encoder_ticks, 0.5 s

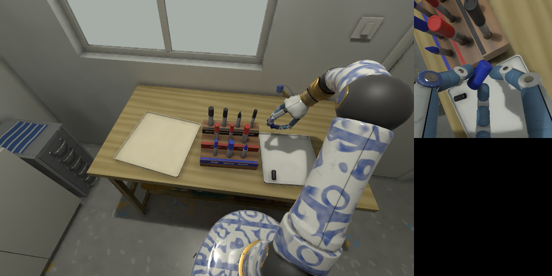R joints 19 37 1 85 30 70 26, 564 -38 186, 2 50 -87, 55 -73 -41, 23, tips 0 -22 147, 15 9 146, -16 10 146. Torso joints 534. Base. Camera 15 161 751, 61 8 -79, 13 -99 0
2264,2466,2063,3013,2386,2845,2338,23,0,-22,147,15,9,146,-16,10,146,534,0,0,2048

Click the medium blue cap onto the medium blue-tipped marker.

2392,2471,2161,3122,2526,2851,2058,8,0,-17,145,14,5,145,-15,7,145,534,0,0,2048
